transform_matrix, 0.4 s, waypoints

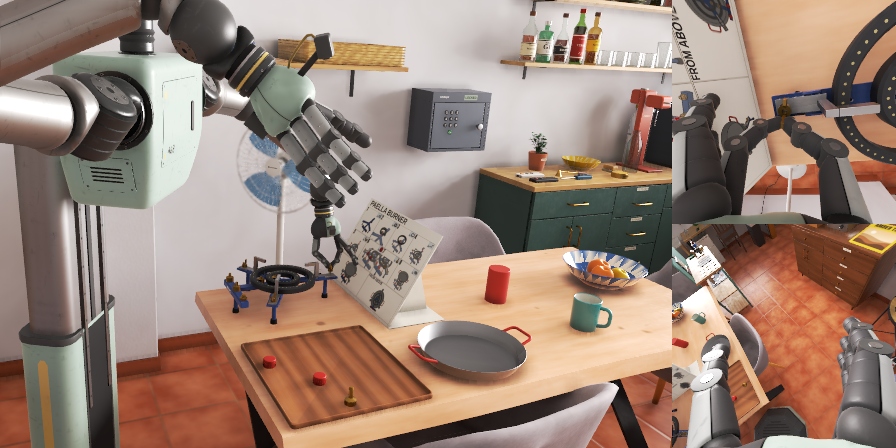R 496 -410 642, 79 9 -60, -4 -98 -19, 126, tips 0 -75 145, 23 74 147, 0 74 147, -23 74 147. L 384 631 106, 17 -12 -98, -95 -29 -13, 0, tips 0 6 144, 23 -78 145, 0 -7 146, -23 -87 141. Base. Camera 538 -1171 789, -7 95 -29, 99 10 6
right matrix: 0.609 -0.037 0.792 0.496 -0.176 -0.980 0.089 -0.410 0.773 -0.193 -0.604 0.642; gripper: 0.126; thumb: 0.000 -0.075 0.145; index: 0.023 0.074 0.147; middle: 0.000 0.074 0.147; ring: -0.023 0.074 0.147
left matrix: 0.266 -0.949 0.168 0.384 -0.949 -0.289 -0.124 0.631 0.166 -0.127 -0.978 0.106; gripper: 0.000; thumb: 0.000 0.006 0.144; index: 0.023 -0.078 0.145; middle: 0.000 -0.007 0.146; ring: -0.023 -0.087 0.141
base: 0.000 0.000 0.000

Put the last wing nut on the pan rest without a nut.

right matrix: 0.608 -0.037 0.793 0.496 -0.176 -0.980 0.089 -0.410 0.774 -0.194 -0.603 0.642
left matrix: 0.267 -0.949 0.169 0.384 -0.949 -0.289 -0.124 0.631 0.166 -0.127 -0.978 0.101; thumb: 0.000 -0.026 0.120; middle: 0.000 0.042 0.100
